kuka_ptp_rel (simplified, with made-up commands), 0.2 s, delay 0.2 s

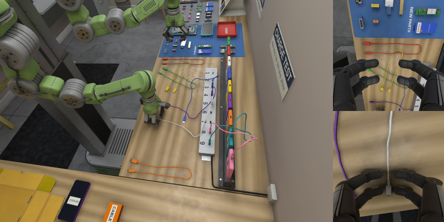R joints -9 -24 72 55 135 127 -116, 468 -135 4, 2 0 -100, -18 -98 0, 20, tips 19 -18 131, 18 18 130, -18 18 130, -18 -18 131. L joints 12 -4 87 33 113 156 -79, 523 290 158, 0 1 -100, 100 -1 0, 36, tips 19 26 131, 18 -26 131, -18 -26 131, -18 26 131. Torso joints 676. Base. Camera 714 -647 756, -21 58 -78, 98 17 -14

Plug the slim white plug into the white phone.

R: PTP_REL {A1 0.01, A2 0.40, A3 -0.46, A4 -0.21, A5 0.25, A6 -0.39, A7 0.23}
R: GRIP(7.9)
R: SET_thumb({thumb_x 0.0, thumb_y 1.6, thumb_z 0.0})
R: SET_index({index_x 0.0, index_y -1.9, index_z 0.0})
R: SET_middle({middle_x 0.0, middle_y -1.9, middle_z -0.1})
R: SET_ring({ring_x 0.0, ring_y 2.6, ring_z -0.5})
L: PTP_REL {A1 -0.03, A2 0.19, A3 -0.16, A4 -0.07, A5 0.02, A6 -0.03, A7 0.06}
L: GRIP(35.9)
